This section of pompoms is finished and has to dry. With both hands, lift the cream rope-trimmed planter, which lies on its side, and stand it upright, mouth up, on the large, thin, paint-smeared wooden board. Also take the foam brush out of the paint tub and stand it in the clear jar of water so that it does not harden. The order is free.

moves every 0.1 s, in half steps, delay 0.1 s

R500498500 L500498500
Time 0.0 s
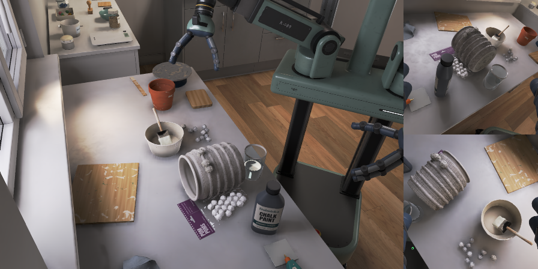C538 R498619494484582445403498526126t500425646i512574647m488574647e531579531 L599627400418546534525475594126t500575645i512426647m488426647e657602404

Rt500498499i500503499m500503499
Rt500490494i500510495m500510495
Rt500481487i500520488m500520488
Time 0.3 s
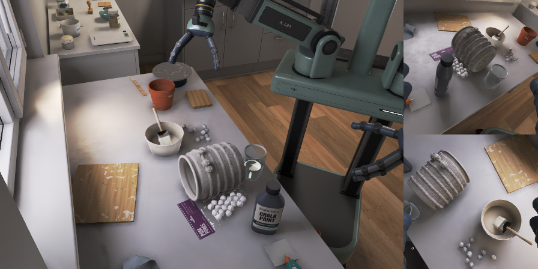C538 R498619494484582445403498526126t500422644i512577646m488577646e530579531 L599627400418546534525475594126t500575645i512426647m488426647e656602404

Rt500476482i500524484m500524484
Rt500481485i500520486m500520486
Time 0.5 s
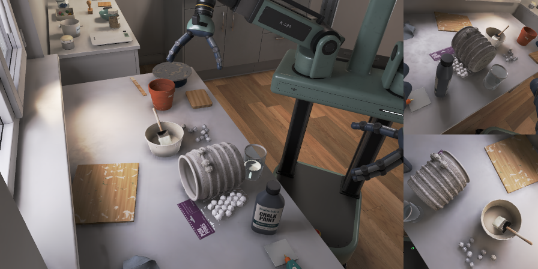C538 R498619494484582445403498526126t500408634i512591637m488591637e530579531 L599627400418546533525475594126t500575645i512426647m488426647e656602404

Rt500490491
hold
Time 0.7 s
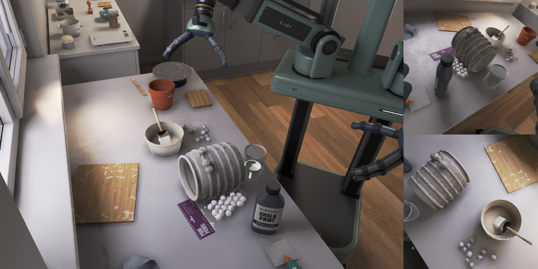C538 R498619494484582445403498526126t500400628i512600631m488600631e530579531 L599627400418546533525476594126t500575645i512426647m488426647e656602404

hold
R501500496t500501501i500499501m500499501 L498500499t500499500i500501500m500501500
R503502484502506492500t500502502 L482502505506500494500t500497501i500502501m500502501
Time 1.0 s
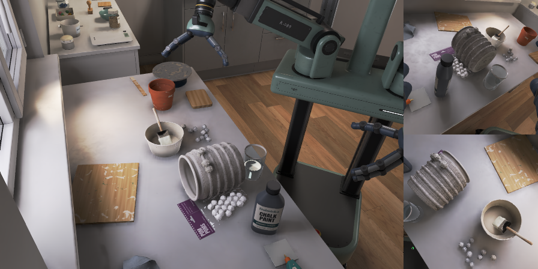C538 R498619494484582445403498526126t500398626i512602629m488602629e530579531 L599627400418546533525476594126t500575645i512426647m488426647e656602404

R506506466507512483500t500506505i500495504m500495504 L462504509513500485500t500493503i500506502m500506502
R508510448510520474500t500502502i500499501m500499501 L438508518520500477500t500498501i500502501m500502501
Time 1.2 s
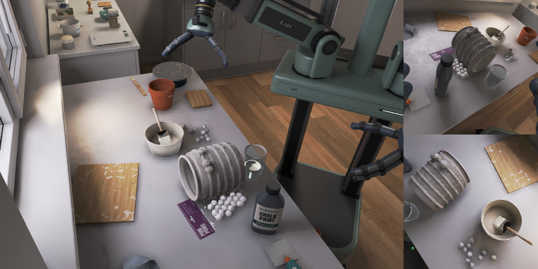C538 R498620493484582445404500527126t500400627i512601630m488601630e530579529 L597627401418546534524474593126t500573646i512427647m488427647e654602403

R510512434514526469500t500506504i500495503m500495503 L419510523524498470500t500495501i500504501m500504501
R515514421520532464500t500499499i500500499m500500499 L402510532528496463500t500493502i500506502m500506502
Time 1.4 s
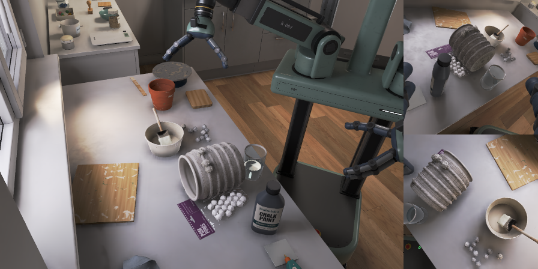C538 R499620490487584448405504531126t500402629i512599631m488599631e529579526 L594628402420548536523469592124t500570647i512430648m488430648e651601403

R520514410522536463500i500500499m500500499 L389510540530496457500t500493502
R524512403526542464500 L380510548531494455500t500506498i500496498m500496498
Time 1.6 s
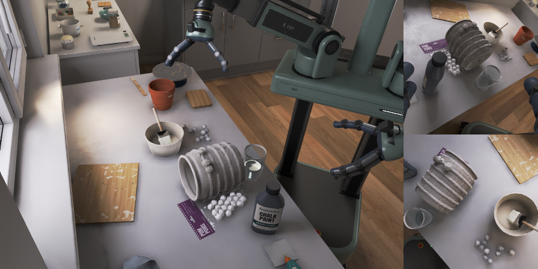C538 R500622483492589454410513541126t500403630i512598632m488598632e527577515 L585629405426554540518458589116t500566648i512433649m488433649e637599402

R530512398527544467500 L374510555530492453500t500508497
R534508400530546472500 L374506561526488452500
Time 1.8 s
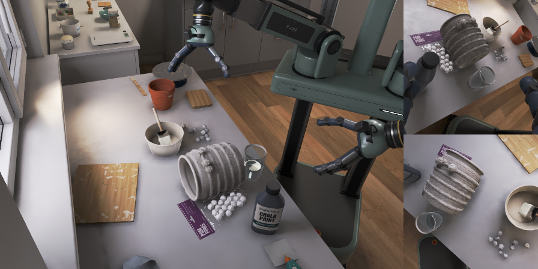C538 R501623477495591460415518549126t500402629i512598632m488598632e526577510 L578630407431558543513450586115t500566649i512434649m488434649e632598403

R538506401531546476500 L376504566521488452500
R538504407529544482500 L383502570519486454500
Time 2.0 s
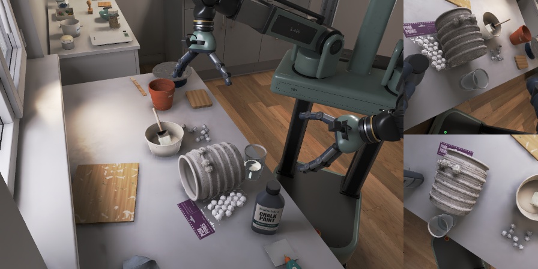C538 R504624469499595468423520561126t500401628i512598632m488598632e525576500 L567631412438563547503443582126t500572646i512429647m488429647e619596404

R538502413528542486500 L392502569516486457500
R537500424524538491500 L404500566512486462500
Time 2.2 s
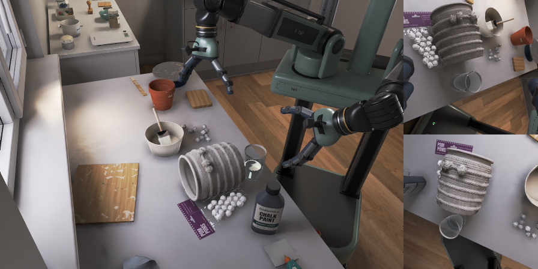C538 R508625460501597478435518574126t500401628i512598632m488598632e527574484 L556632419447569549490438578126t500573646i512428647m488428647e602593409

R534500431521536494500 L413498563508486467500
R531498441518532497500 L425498558505488472500
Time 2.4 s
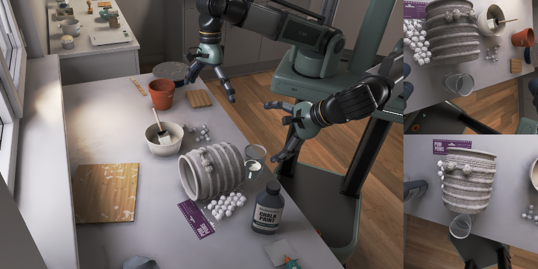C538 R511625454502599485444514582126t500401628i512598632m488598632e529573476 L548632424453573549480437575126t500573646i512428646m488428646e592591412

R529498448515526498500 L436496551503488476500
R522496465511518499500 L458496535503492484500
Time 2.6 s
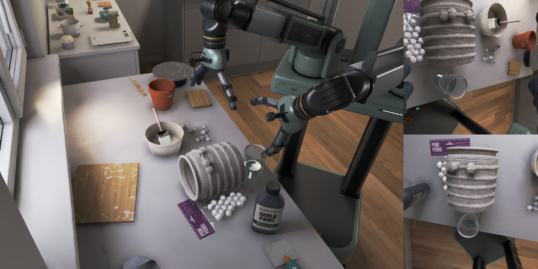C538 R513625450501599489452510587126t500401628i512598632m488598632e530573470 L542632429457576549473438573126t500573646i512428646m488428646e585589416

hold
L494498506
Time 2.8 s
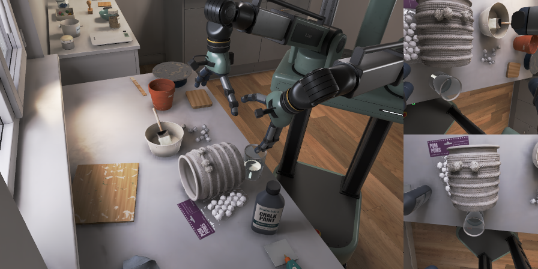C538 R515625447501600493456507590126t500401628i512598632m488598632e532573467 L538632431460578548468439572126t500573646i512428646m488428646e582589418

hold
hold
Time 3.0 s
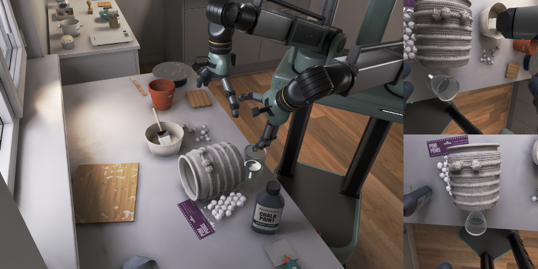C538 R515625447501600493457507590126t500401628i512598632m488598632e532573467 L538632432460578548467438572126t500573646i512428646m488428646e581589418

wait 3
R502496501 L503496499
hold
hold
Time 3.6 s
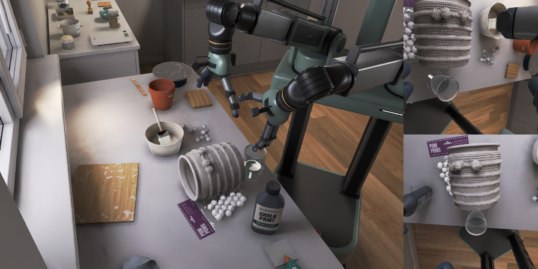C538 R515625447501600493457507590126t500401628i512598632m488598632e532573467 L538632432460578548467438572126t500573646i512428646m488428646e582589418

R503500499 L503502499
R501512498e500514500 L502512501e500512500
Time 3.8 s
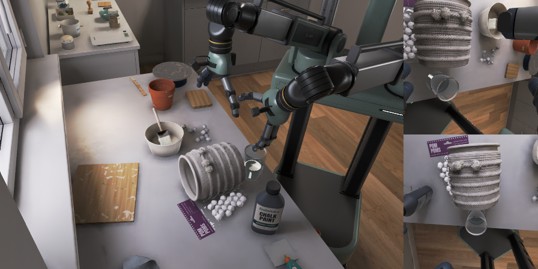C538 R515625447501600493457507590126t500401628i512598632m488598632e532573467 L538632432460578548467438572126t500573646i512428646m488428646e582589418

R501526498e500528500 L502526501e500528500
R500544500e500546500 L502544501e500546500
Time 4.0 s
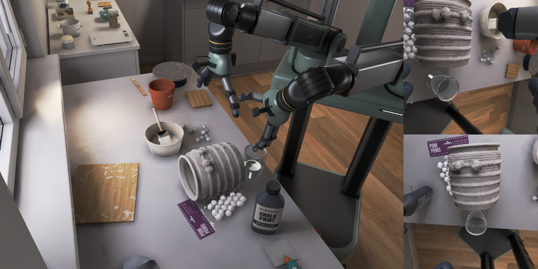C538 R515626446501600493457507590126t500401628i512598632m488598632e532574467 L538633432460578548467438572126t500573646i512428646m488428646e582590418

R502558501e500560500 L500558500e500558500
R502564501e502564501 L500564500e500564500
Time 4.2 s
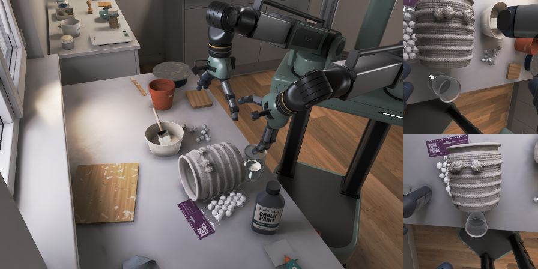C538 R515630446501600493457507590126t500401628i512598632m488598632e532579467 L538637432460578548467438572126t500573646i512428646m488428646e582595418

R502566501e502566501 L500566500e500566500
R502564501e500566500 L502564501e499566502
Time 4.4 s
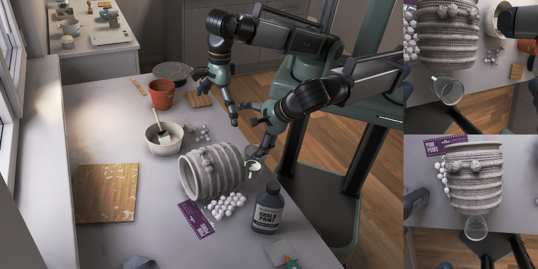C538 R515635447501600493457507590126t500401628i512598632m488598632e532584467 L538642432460578548467438572126t500573646i512428646m488428646e582600418

R502560501e500562500 L503560499e502562501
R500556500e500558500 L503554499e500556500
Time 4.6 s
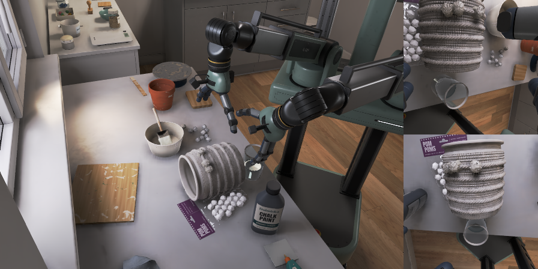C538 R515639447501600493457507590126t500401628i512598632m488598632e532587467 L538646432460578548467438572126t500573646i512428646m488428646e582603418

R500558500e500560500 L503556499e500558500
R500556500e500558500 L500556500e500558500
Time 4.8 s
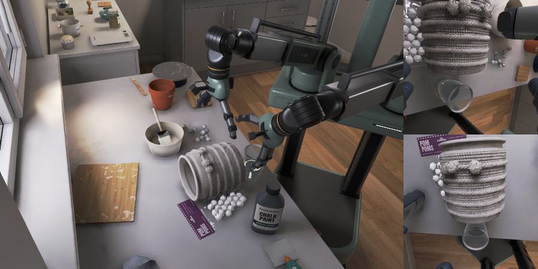C538 R515645447501600493457507590126t500401628i512598632m488598632e532594467 L538652432460578548467438572126t500573646i512428646m488428646e582610418

R502558501e500562500 L500560500e500562500
R503556499e500558500 L500558500e500560500
